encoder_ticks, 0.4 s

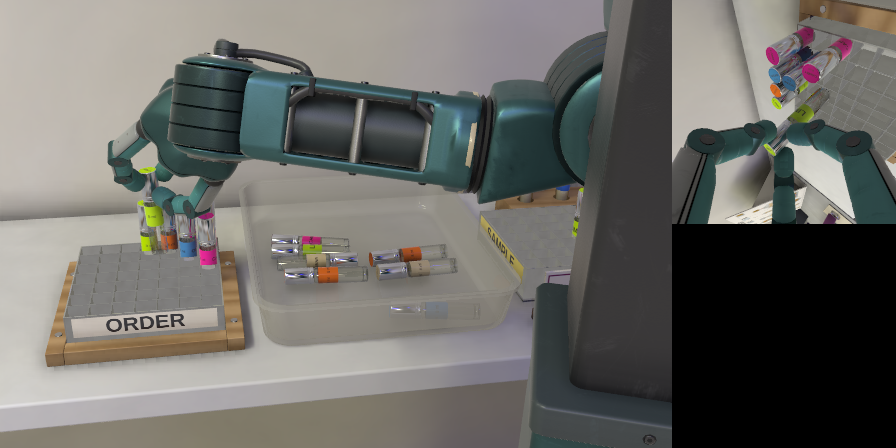R joints -97 7 88 -72 -76 -61, 190 470 131, 39 61 -69, -91 13 -40, 14, tips 0 -16 152, 10 6 151, -15 9 152. Torso joints 812. Base. Camera -459 135 427, 88 21 -43, 24 -97 1
940,2129,3053,1224,1184,1355,14,0,-16,152,10,6,151,-15,9,152,812,0,0,2048

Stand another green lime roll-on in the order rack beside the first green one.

951,2155,2982,1196,1199,1438,0,0,-12,150,10,5,150,-10,6,150,812,0,0,2048
